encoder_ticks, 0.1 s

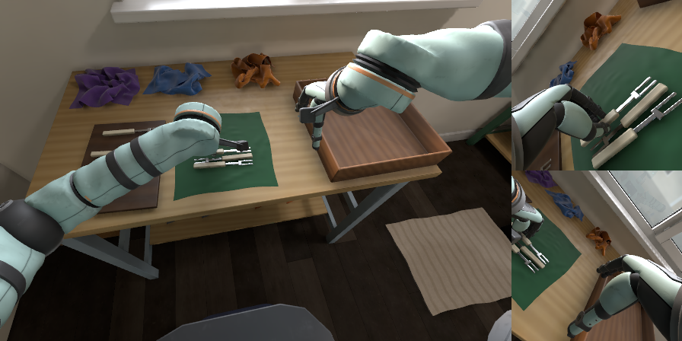R joints 111 81 -89 134 -140 83 -119, 488 -188 170, 0 0 -100, 100 0 0, 81, tips 13 -10 103, 18 89 104, 3 90 105. L joints 68 25 -52 97 60 -111 102, 567 4 27, 0 0 -100, -100 3 0, 8, tips 14 -29 105, 18 -49 106, 3 -50 105. Torso joints 152. Base. Camera 201 -17 488, 52 -14 -84, -18 -98 5
3312,2970,1035,3573,457,2996,697,81,13,-10,103,18,89,104,3,90,105,2825,2328,1458,3148,2727,788,3214,8,14,-29,105,18,-49,106,3,-50,105,152,0,0,2048

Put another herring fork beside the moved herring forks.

3312,2970,1035,3573,457,2997,697,81,13,-10,103,18,89,104,3,90,105,2821,2329,1456,3147,2722,793,3211,0,16,-46,99,17,-36,101,4,-45,103,152,0,0,2048
